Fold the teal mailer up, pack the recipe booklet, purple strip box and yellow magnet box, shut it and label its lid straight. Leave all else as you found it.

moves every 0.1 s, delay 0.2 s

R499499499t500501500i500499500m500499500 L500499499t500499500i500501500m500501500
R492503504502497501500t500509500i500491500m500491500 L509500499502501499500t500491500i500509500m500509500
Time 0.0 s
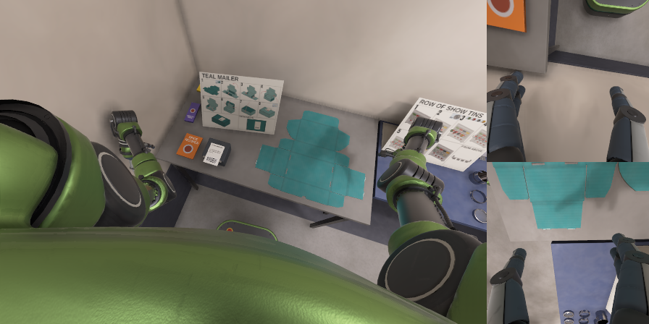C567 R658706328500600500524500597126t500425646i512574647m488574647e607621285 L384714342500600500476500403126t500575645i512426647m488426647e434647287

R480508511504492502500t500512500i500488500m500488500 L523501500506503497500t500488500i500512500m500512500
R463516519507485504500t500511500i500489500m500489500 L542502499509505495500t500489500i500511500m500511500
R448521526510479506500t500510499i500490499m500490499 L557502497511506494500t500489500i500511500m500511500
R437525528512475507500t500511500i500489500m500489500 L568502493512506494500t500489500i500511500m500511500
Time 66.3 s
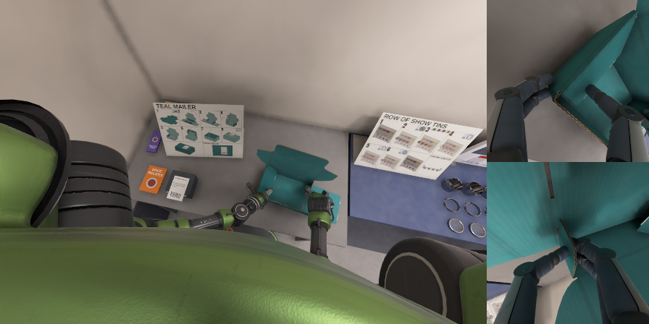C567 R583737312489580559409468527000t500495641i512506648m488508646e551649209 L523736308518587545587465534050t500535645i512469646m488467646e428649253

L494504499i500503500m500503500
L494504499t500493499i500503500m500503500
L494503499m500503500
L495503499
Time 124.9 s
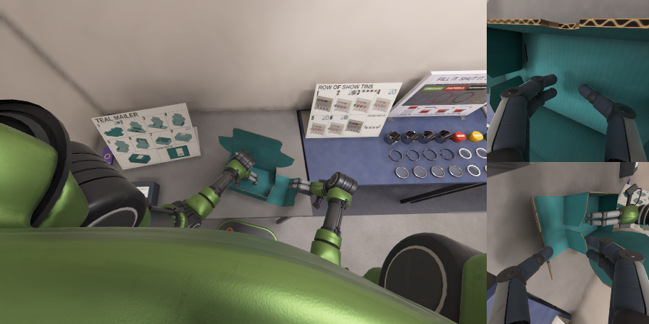C567 R564723311429566525438425521049t500470645i512536647m488536647e554652227 L510743327540591487414542529032t500524644i512475647m488476646e454653266

R520541494
R510534497t500495500
R504520500
hold
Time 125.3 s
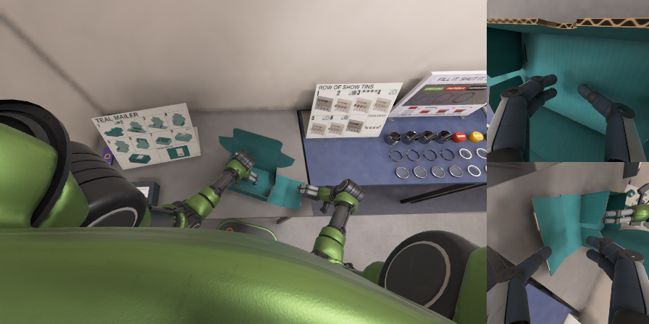C567 R573734307427564525440423520053t500466646i512536647m488536647e556653233 L510743327540591487414542529031t500524644i512475647m488476646e454653265

R500502501
hold
Lt500527504
hold
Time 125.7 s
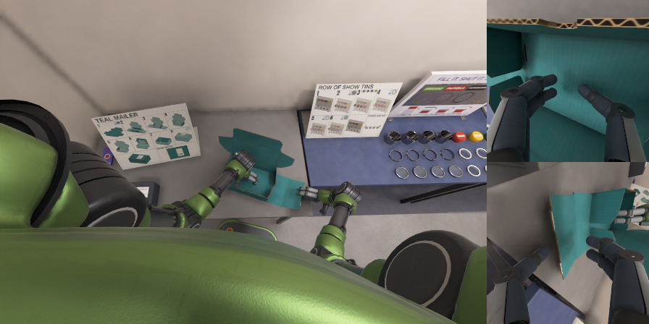C567 R575739307427564525440423521056t500463646i512536647m488536647e558653234 L510743327540591487414542529031t500524644i512475647m488476646e454653265

R497500502
R486500506
R474501511
R465501514
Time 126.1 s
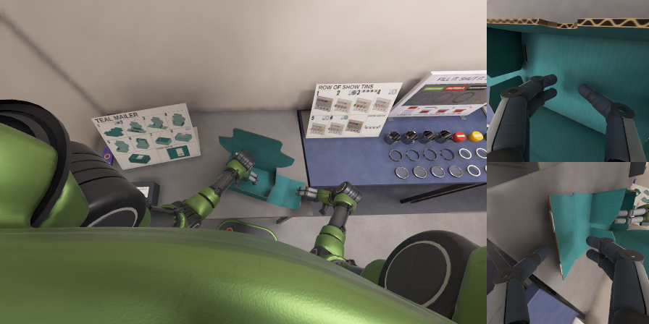C567 R574739307427564525439423521056t500463646i512536647m488536647e558653234 L510743327540591487414542529031t500524644i512475647m488476646e454653265

R464499514
R469492511
R476484509
R482476507
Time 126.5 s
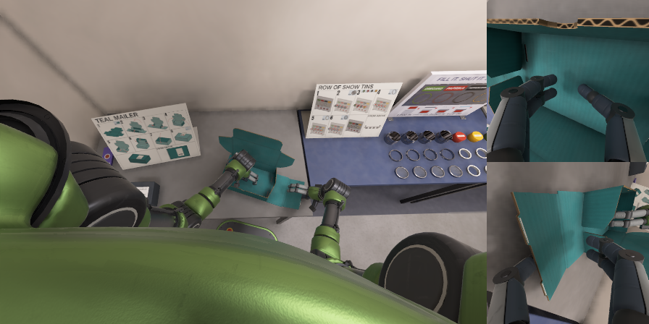C567 R563739311428564525439424521056t500463646i512536647m488536647e557653232 L510743327540591487414542529031t500524644i512475647m488476646e454653265

R484473505t500501500
R481471505t500502500
R477472506t500503500
R471474507
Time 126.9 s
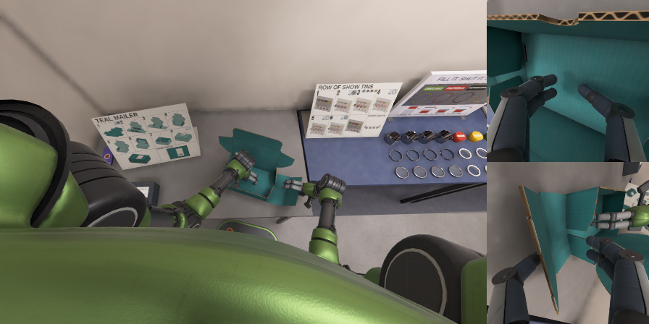C567 R556730313428565525439424521058t500461646i512536647m488536647e556653228 L510743327540591487414542529031t500524645i512475647m488476646e454653265

R467477508500499501500t500504500
R463481508 L499513497499501498500
R462486509
R462492509
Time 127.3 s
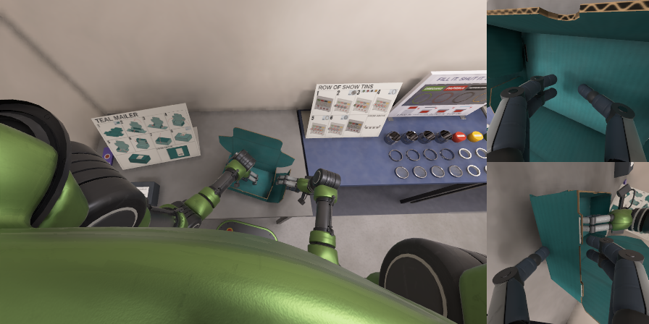C567 R546721316428565525438424520055t500463645i512536647m488536647e556652224 L510743327540591487414542529031t500524645i512475647m488476646e454653265

R463496510
R464499510
R468500509
R477500507
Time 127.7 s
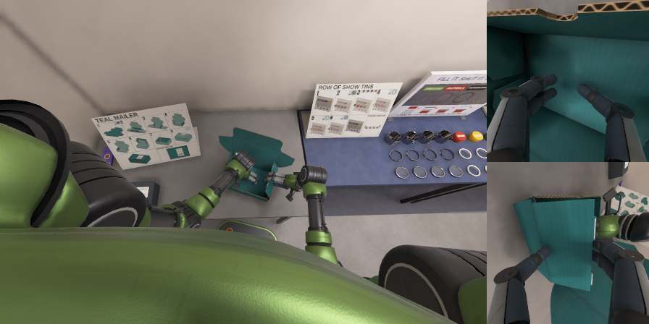C567 R533718318428565525438424520055t500464646i512536647m488536647e558652224 L510743327540591487414542530031t500524645i512475647m488476646e454653265

R485502504t500504500i500498499m500499500
R500500499t500512499i500493499m500493499 Lt500524503
R513497493t500521497i500487498m500487498 Lt500523503
R527492487t500529494i500483496m500483496 L500515497t500523503
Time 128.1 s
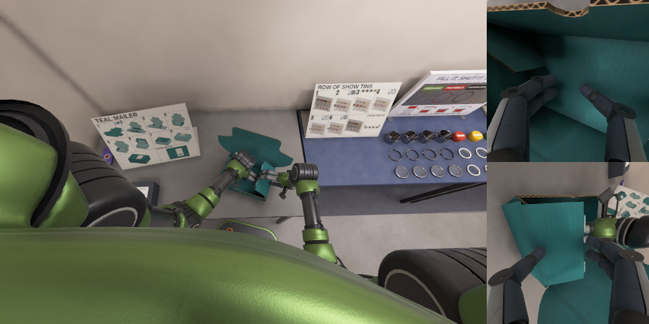C567 R528717320429566525437425521062t500456645i512535647m488536647e558652226 L509742327539591487414541530034t500527645i512475647m488476646e453653266

R537487483t500524495i500488497m500489497
R543481479t500520497i500492498m500494499
R546473477t500518497i500496499m500497499 Lt500523504
R539484478t500488503i500515503m500513503
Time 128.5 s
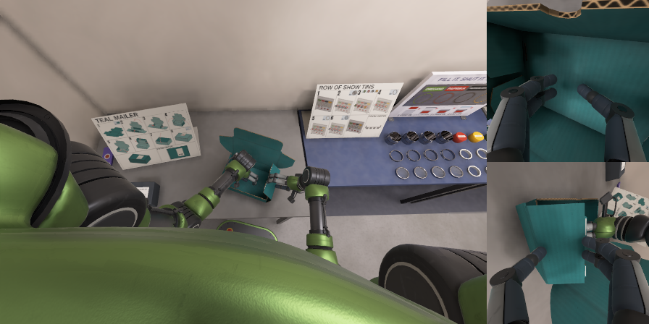C567 R538714315427564525440423520038t500470644i512525645m488524644e558652221 L510742326540591487414542529031t500524645i512475647m488476646e454653264

R531488484i500514502 Lt500523504
R519495491
Ri500503500
hold
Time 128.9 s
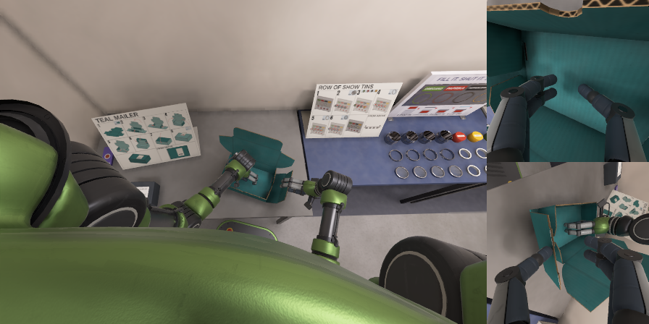C567 R551708308427564525439423520051t500465645i512534646m488533647e553651217 L510743327540591487414542530031t500524645i512475647m488476646e454653265

hold
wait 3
R502501501
hold
hold
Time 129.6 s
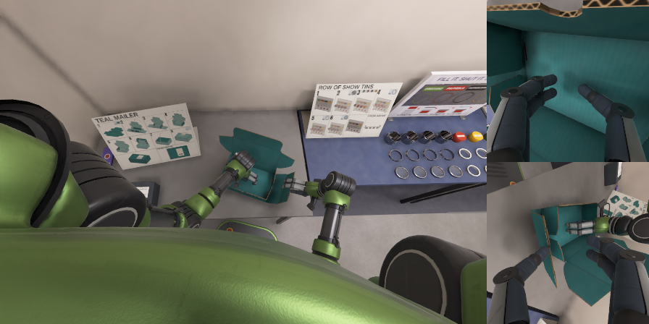C567 R552708307427564525439423520055t500463646i512536646m488535647e552651217 L510743327540591487414542530031t500524645i512475647m488476646e454653265

hold
R502502501500500501500t500501500i500499500m500499500
R513509496502501508500t500505500i500495500m500495500
R525518490505501515500
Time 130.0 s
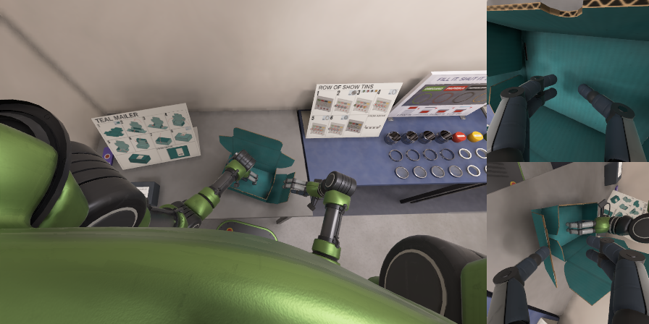C567 R552708307427564525439423520055t500463646i512536646m488535647e552651217 L510742327540591487414542530031t500524645i512475647m488476646e454653265

R535528486507502521500t500505500i500495500m500495500
R537536485508502522500t500504499m500497499 Lt500524504
R527544489506501516500t500510498i500493499m500492498
R512548495503501508500t500501500i500499500m500499500
